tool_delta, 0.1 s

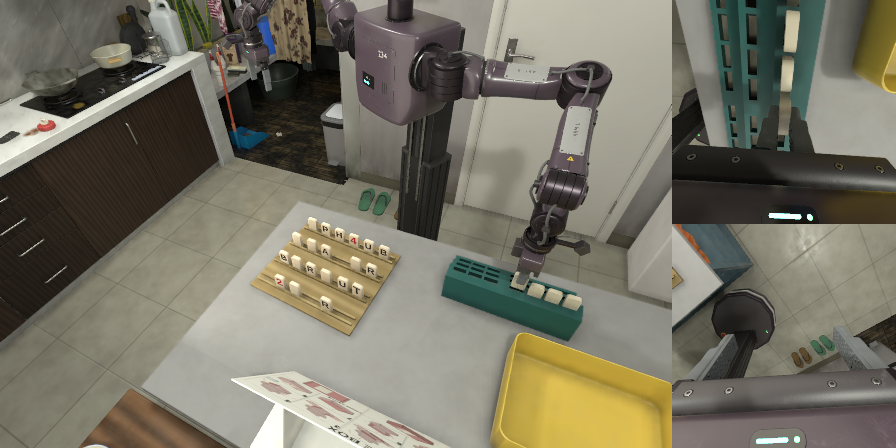R -299 553 1315, 0 100 0, -55 0 84, 110. L 419 798 607, -1 100 0, -48 0 -88, 11. Base. Camera 943, -5 69 72, 100 6 0

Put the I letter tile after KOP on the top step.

R500500500 L501500502500501499489 B500500500
